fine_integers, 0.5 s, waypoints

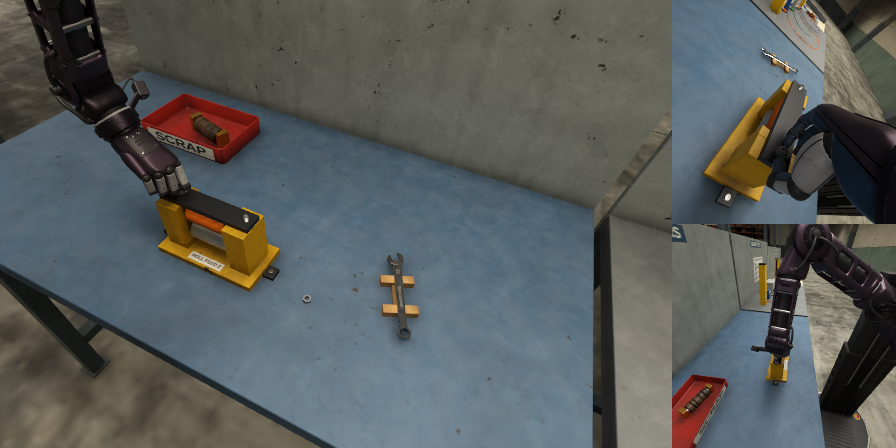R 154 -480 121, 0 0 -100, -100 -4 0, 8, tips 15 25 90, 15 54 92, 5 36 60, -8 33 52, -18 33 47. Base. Camera -327 -205 573, 34 -60 -72, -84 -54 5
15421,-47980,12076,22587,-21761,25,768,1463,2471,9050,1486,5359,9177,538,3639,6025,-841,3331,5249,-1814,3304,4740,0,0,0

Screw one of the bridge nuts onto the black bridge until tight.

15307,-48092,12124,28919,-12201,9,28,1464,2972,9049,1487,4863,9178,537,3652,6153,-840,3329,5536,-1770,3308,4963,12,4,-3
